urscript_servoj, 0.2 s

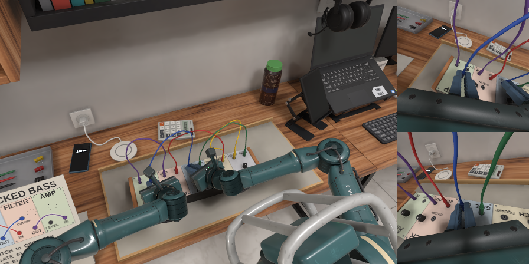R joints 99 19 -105 105 -148 57 88, 563 48 86, 79 36 -49, 41 -91 0, 8. L joints 123 45 -117 129 -129 79 101, 504 195 140, 80 17 -57, 20 -98 -1, 8. Torso joints 190. Base. Camera -51 231 919, 66 -23 -71, -32 -95 0
servoj([1.7355, 0.3398, -1.8388, 1.8342, -2.5873, 0.9905, 1.5287]) # right
rq_move(235) # right
servoj([2.1491, 0.7914, -2.0378, 2.2500, -2.2590, 1.3866, 1.7578]) # left
rq_move(235) # left
set_torso([0.190])
set_base([0.000, 0.000, 0.0000])

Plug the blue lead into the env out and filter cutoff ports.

servoj([1.7355, 0.3403, -1.8371, 1.8347, -2.5870, 0.9915, 1.5278]) # right
rq_move(254) # right
servoj([2.1490, 0.7916, -2.0380, 2.2513, -2.2601, 1.3874, 1.7593]) # left
rq_move(254) # left
